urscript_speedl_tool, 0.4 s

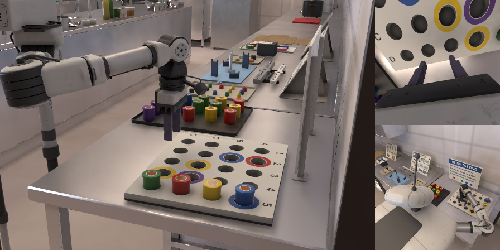R -34 402 1047, 0 100 0, -30 0 -95, 56. Base. Camera 487, 1 34 94, 100 -2 0

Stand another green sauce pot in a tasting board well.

speedl(in_tool([-0.026, -0.229, 0.002, 0.00, 0.00, 0.00]), a=5)
rq_move(124)
set_base([0.000, 0.000, 0.000])
